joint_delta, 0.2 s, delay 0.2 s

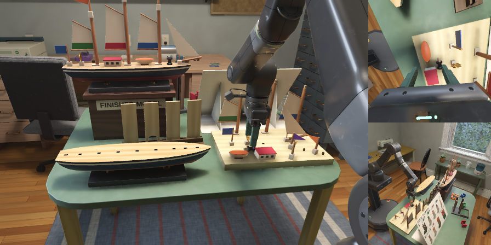R joints 1 55 78 0 48 -78, 595 -70 104, 0 0 -100, 98 -21 0, 62. Torso joints 511. Base. Camera -97 303 524, 88 -18 -44, -19 -98 2

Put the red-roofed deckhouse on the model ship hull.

R555528499494476377500 B500500500
